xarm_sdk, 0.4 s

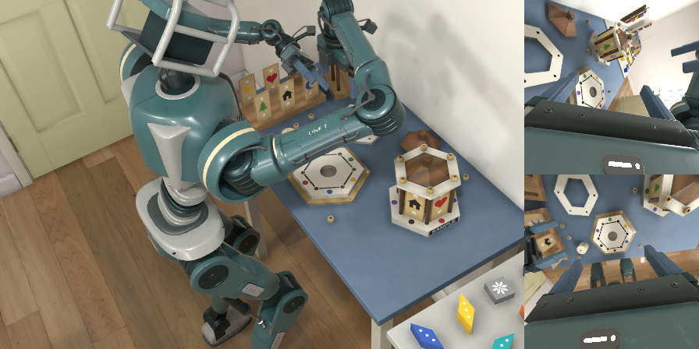R 407 -88 332, 0 0 -100, 0 -100 0, 110. L 444 61 208, 9 -94 -32, -59 -31 75, 110. Base. Camera -323 -1111 1413, 28 61 -74, 84 -53 -12
right.set_servo_cartesian([407.1, -87.6, 332.5, -180.0, 0.0, 0.0])
right.set_gripper_position(850)
left.set_servo_cartesian([443.9, 61.3, 208.3, 113.5, -35.4, -9.0])
left.set_gripper_position(850)
base.move(0.0, 0.0, 0.0)

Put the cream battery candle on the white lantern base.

right.set_servo_cartesian([407.1, -87.6, 332.6, -180.0, 0.0, 0.0])
left.set_servo_cartesian([391.1, 49.5, 145.5, 147.4, -30.5, -53.9])
base.move(-0.1, 0.0, 0.0)
